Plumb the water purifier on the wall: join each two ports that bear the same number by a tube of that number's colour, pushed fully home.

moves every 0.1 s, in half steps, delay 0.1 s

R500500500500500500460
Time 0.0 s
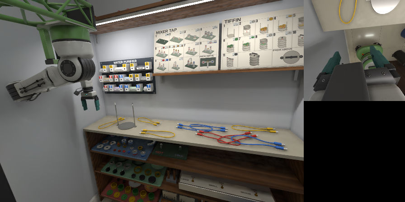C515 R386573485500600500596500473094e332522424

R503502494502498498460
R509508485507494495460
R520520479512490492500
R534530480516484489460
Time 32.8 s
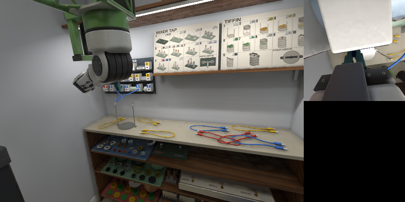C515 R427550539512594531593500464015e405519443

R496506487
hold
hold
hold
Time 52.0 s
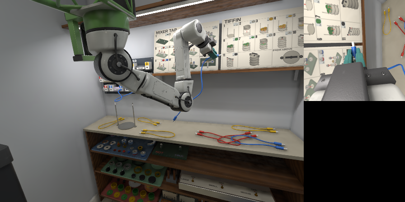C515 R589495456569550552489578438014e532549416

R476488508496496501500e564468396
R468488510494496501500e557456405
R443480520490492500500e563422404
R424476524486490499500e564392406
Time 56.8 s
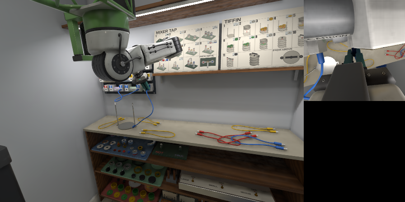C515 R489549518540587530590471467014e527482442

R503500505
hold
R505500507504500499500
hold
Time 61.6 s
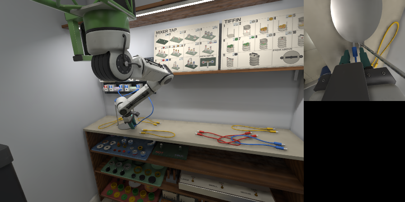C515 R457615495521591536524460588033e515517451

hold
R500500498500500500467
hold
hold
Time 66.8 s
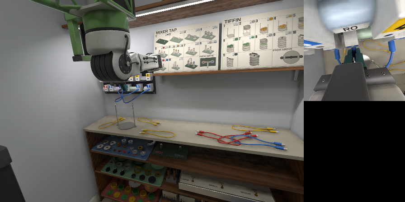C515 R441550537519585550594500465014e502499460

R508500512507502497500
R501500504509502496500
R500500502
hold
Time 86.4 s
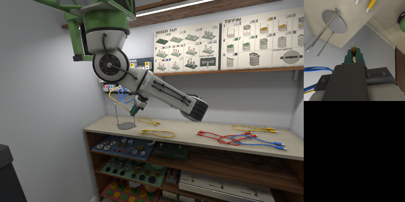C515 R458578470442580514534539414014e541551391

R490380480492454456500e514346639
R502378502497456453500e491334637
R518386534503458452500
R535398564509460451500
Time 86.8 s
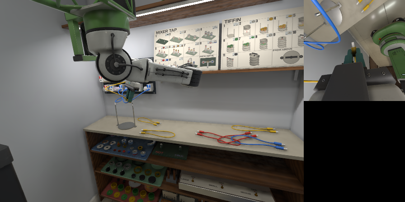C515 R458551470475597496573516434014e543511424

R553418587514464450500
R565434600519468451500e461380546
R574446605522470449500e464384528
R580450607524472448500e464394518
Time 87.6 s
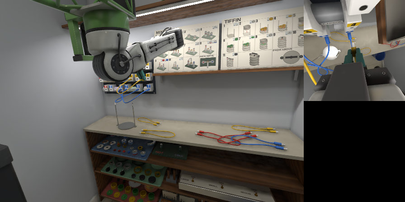C515 R484528508536591522590473465014e528473438

R516504525
hold
R502502500
hold
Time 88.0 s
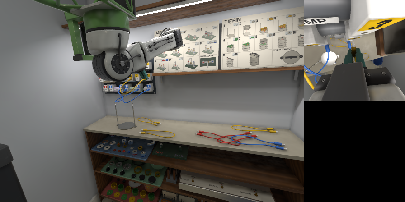C515 R487528512539589526589471466014e527473439

hold
hold
hold
R502498502
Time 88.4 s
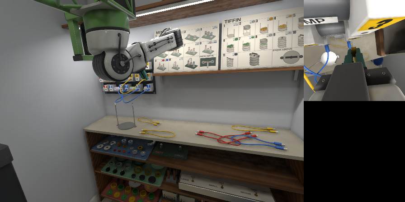C515 R487528512539589526589471466014e527473439

R503498507
R502498509
R502498509
R504498511
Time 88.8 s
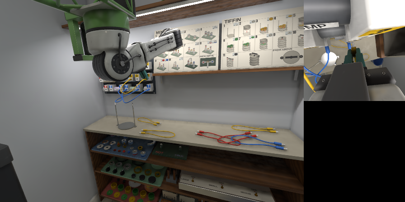C515 R487528514539589526589471466014e527473439

R504500511
R504500509
hold
R503500505502500498500
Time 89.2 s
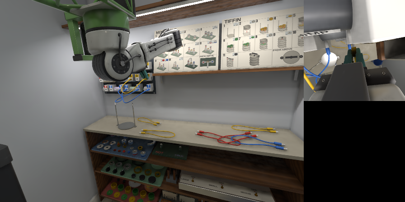C515 R488528515539589525589471466014e526474440

hold
hold
R504500509
R507500516
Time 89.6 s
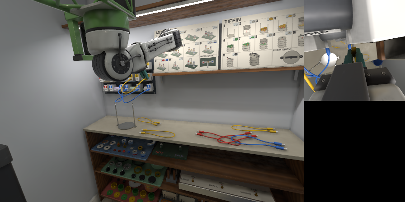C515 R488528515539589525589470466014e526474440

R512500521500500500500
R514500523
R516500525502500500500
R517500528
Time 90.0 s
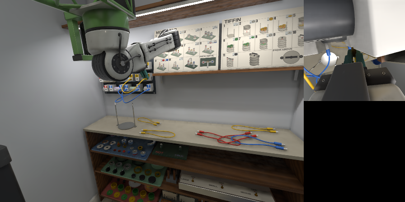C515 R488528517538590522589470467014e525474441

R517500528506498499500
R516502525507498497500
R511502518511498496500
R506502511e505496493
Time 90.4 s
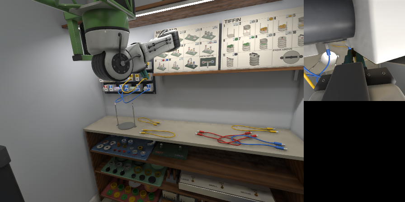C515 R489528517538590521590470467014e525475441

R504502509
R506500509507500497500
R506500509
hold
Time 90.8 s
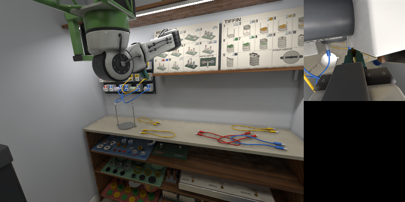C515 R489528517539589524589470466014e525474441

hold
R510500514502500500500
R514498521
R518500526500500500500
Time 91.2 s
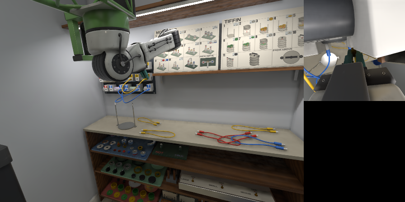C515 R489528517538589523589470466014e525474441

R519500530502498498500
R517500528504496499500
R518500526506492499500
R518498526506496499500
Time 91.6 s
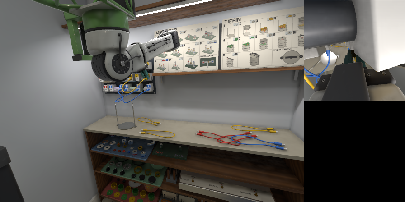C515 R489528518537591520590470468014e524474442

R516498525504502499500
R515498527507506497500
R515498527513506496500
R518500526515502495500
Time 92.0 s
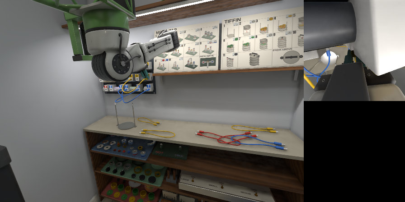C515 R489528518537591519589470467014e524475442

R518500526515496495500
R518498526511494496500
R516498523507496497500
R510498514
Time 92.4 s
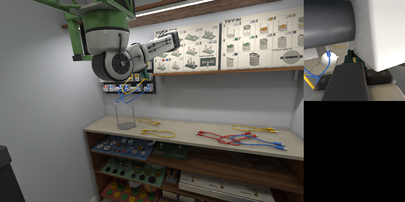C515 R489528518537590521590471467014e525475442

R503498505511498496500e506490491
R502498502
hold
R504498503
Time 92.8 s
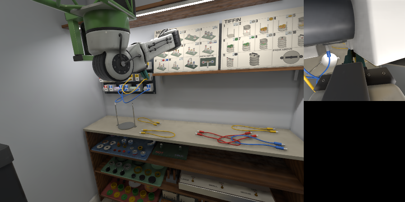C515 R489528518538589524589471466014e525474441

hold
hold
hold
R500500500500500500500
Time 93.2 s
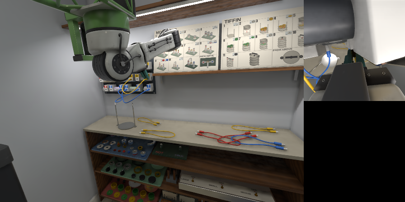C515 R489528518538589524589471466014e525474441

hold
hold
hold
R500500500500500500510
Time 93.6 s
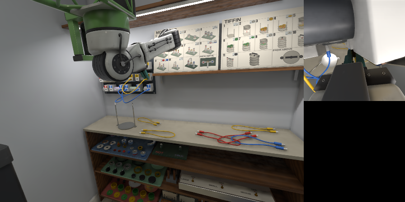C515 R489528518538589524589471466014e525474441

R500500500500500500507
hold
hold
hold
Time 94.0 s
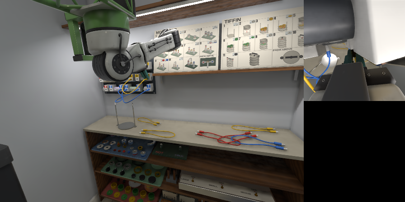C515 R489528518538589524589471466018e525474441

hold
R498496498500500500512
R494486491
R488476479500498500500
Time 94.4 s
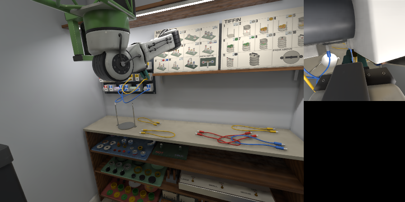C515 R488527517538589524589471466021e525473441

R480464456498492502500
R476462430493484505500e525472462
R487486408490470512500e550488438
R502522401488458518500e575520416
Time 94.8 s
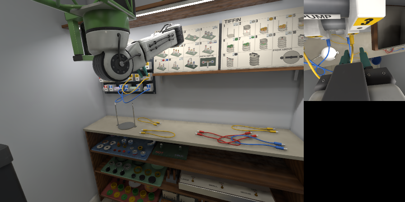C515 R485522504532591525594473479033e531469432

R517558410490450521500
R524582425494448521500
R524598439499446524500
R519606451503446525500e557612401
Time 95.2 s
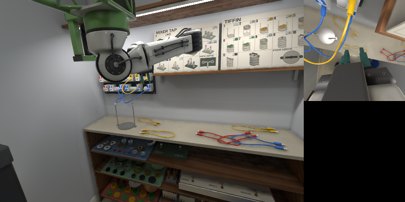C515 R489535489510595528598486512033e545480418

R512608459506446523500
R503610462508446522500
R496612467510448520500e514608415
R488612467513448519500e502598423
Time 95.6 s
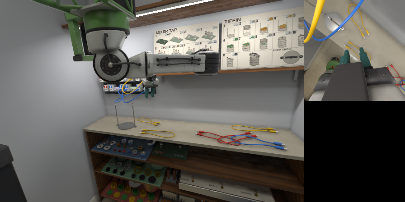C515 R491558480482593531587501549033e555505397

R479610470515448517500e491592437
R473610470515450515500e487582449
R466608473515454515500e485568463
R464606475514458513500
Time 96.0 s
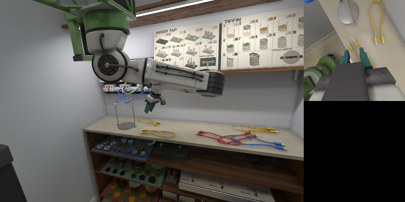C515 R486582474459586529563504578033e554524384

R463600479513466508500
R468592484509476506500
R477570492506486503500
R488546498
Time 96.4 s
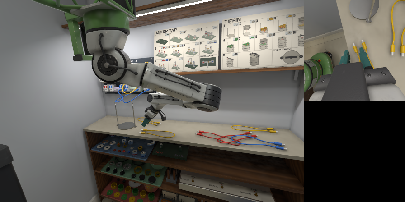C515 R479604470447581525543500590033e549539380

R496520499
R500504500500500500500
hold
hold
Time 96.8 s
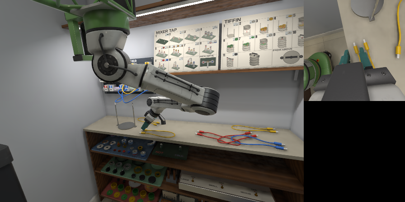C515 R478607470446581525542500591033e548540381

hold
hold
hold
R497514504500490500500
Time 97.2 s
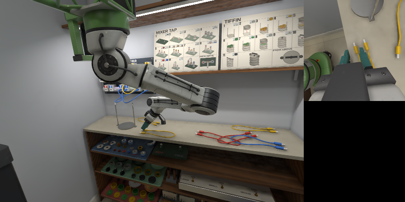C515 R478607470446581525542500591033e548540381

R494530509500480498500
R492540509500476498500
R493540505500478500500
R495532503500488500500
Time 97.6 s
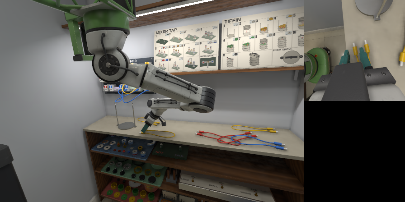C515 R477615471444581517528500596033e547540389

R497522504500496500500
hold
R500504500
hold
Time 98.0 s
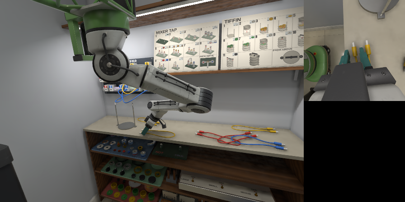C515 R476618472443581516526500597033e546542390

R500500500500500500467
hold
hold
hold
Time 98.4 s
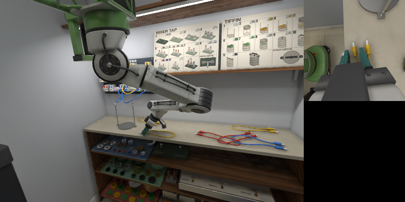C515 R476618472443581515526500597030e546542390

hold
hold
hold
hold
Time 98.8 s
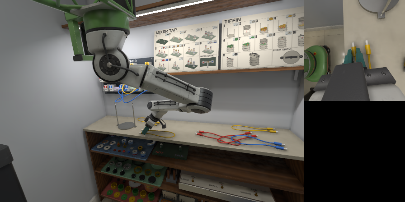C515 R476618472443581516526500597014e546542390

hold
hold
R501470504500504498500
R502436513499510496500e516468499
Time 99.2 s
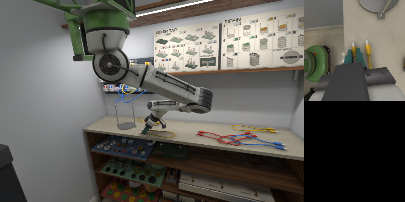C515 R476617472443581516526500596014e546542390

R508408522499522494500e520456500
R511392530499532494500e519460495
R516382534499536494500
R520382534499538494500
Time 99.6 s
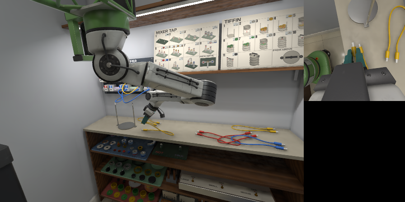C515 R479594478452584526546498589014e551532390

R522384533501538494500
R523384531503538494500
R525384529503538494500
R525384527503536496500e513436517
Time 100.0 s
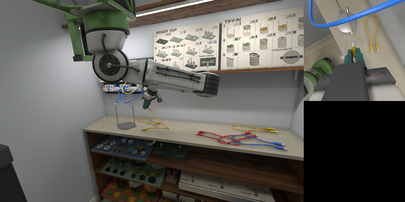C515 R484569485466585539569495572014e553523391

R525382527503534496500
R524380525503534496500
R520382522502534498500
R514382521502534498500e501420527
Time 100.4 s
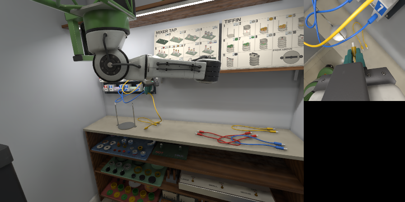C515 R488546489477585547583492555014e555512395

R506380522504536499500
R496382524506540501500
R474396528506546503500e474410560
R453412534506552503500
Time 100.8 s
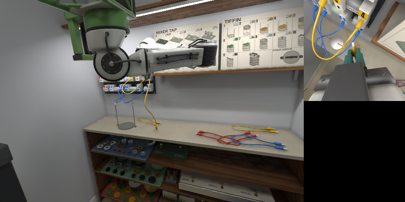C515 R487519495494583555597491524014e552490405

R433444540506554503500
R422480546507554505500
R420518556506552509500
R427542566506548509500e418498611
